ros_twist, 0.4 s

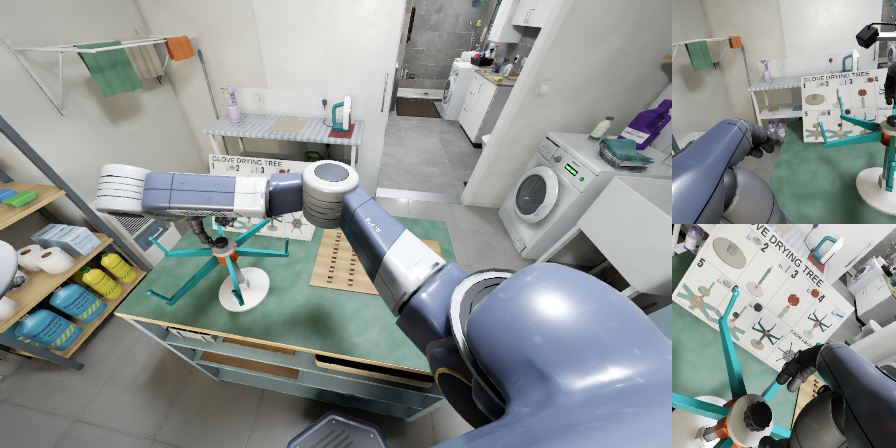R 593 16 1126, 0 -4 -100, 75 -67 3, 55, tips 15 12 124, 24 81 125, 7 81 125, -10 40 66, -22 39 59. L 516 352 1168, 15 -58 -80, -92 21 -32, 96, tips 15 12 123, 21 -106 124, 4 -106 125, -13 -107 122, -28 -104 102. Base. Camera 107 -39 1527, 63 -36 -69, -50 -87 0

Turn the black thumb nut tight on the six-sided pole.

right_twist: {linear: {x: -0.076, y: -0.163, z: 0.087}, angular: {x: 0.00, y: 0.00, z: 1.08}}
right_gripper: {position: 0.055}
right_thumb: {thumb_x: 0.000, thumb_y: 0.000, thumb_z: 0.000}
right_index: {index_x: 0.000, index_y: 0.000, index_z: 0.000}
right_middle: {middle_x: 0.000, middle_y: 0.000, middle_z: 0.000}
right_ring: {ring_x: 0.000, ring_y: 0.000, ring_z: 0.000}
right_little: {little_x: 0.000, little_y: 0.000, little_z: 0.000}
left_twist: {linear: {x: 0.000, y: -0.002, z: 0.001}, angular: {x: 0.00, y: 0.00, z: 0.00}}
left_gripper: {position: 0.096}
left_thumb: {thumb_x: 0.000, thumb_y: 0.000, thumb_z: 0.000}
left_index: {index_x: 0.000, index_y: 0.000, index_z: 0.000}
left_middle: {middle_x: 0.000, middle_y: 0.000, middle_z: 0.000}
left_ring: {ring_x: 0.000, ring_y: 0.000, ring_z: 0.000}
left_little: {little_x: 0.000, little_y: 0.000, little_z: 0.000}
cmd_vel: {linear: {x: 0.000, y: 0.000}, angular: {z: 0.000}}
